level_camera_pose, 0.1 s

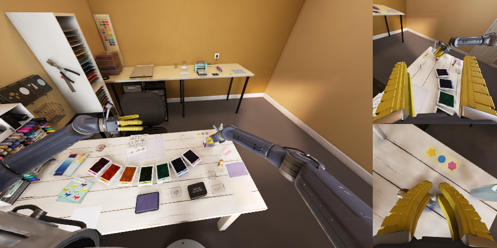R 178 710 646, -35 80 49, 82 0 58, 14. L -242 420 510, 89 21 41, 46 -35 -82, 110. Camera 734, 0 65 76, 100 0 0
R545677411465580549582500558014 L439605377589521541546465418110

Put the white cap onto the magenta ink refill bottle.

R545670411466580549582500557000
